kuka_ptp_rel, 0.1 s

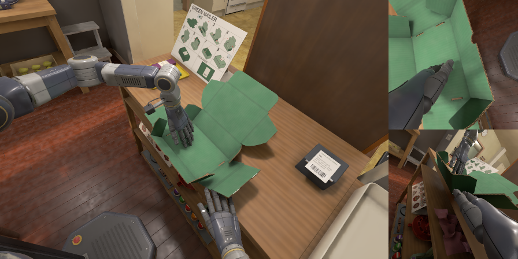R joints 78 25 -55 91 80 -90 -72, 436 -253 841, 19 34 -92, 45 80 39, 28, tips 55 104 75, 27 144 97, 4 150 105, -17 145 98, -40 123 85. L joints 24 77 -78 77 76 -90 -19, 502 103 904, -16 46 -87, -31 82 49, 29, tips 55 -104 74, 26 -142 100, 4 -153 102, -17 -145 98, -40 -123 85. Torso joints 546. Base. Camera 262 -302 1485, 44 46 -77, 78 -62 7

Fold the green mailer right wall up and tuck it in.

R: PTP_REL {A1 -3.10, A2 3.88, A3 -0.15, A4 0.19, A5 0.02, A6 -0.96, A7 2.96}
R: GRIP(30.2)
R: SET_middle({middle_x -0.6, middle_y 0.5, middle_z -1.5})
R: SET_ring({ring_x -0.1, ring_y 0.1, ring_z -1.1})
L: GRIP(24.7)
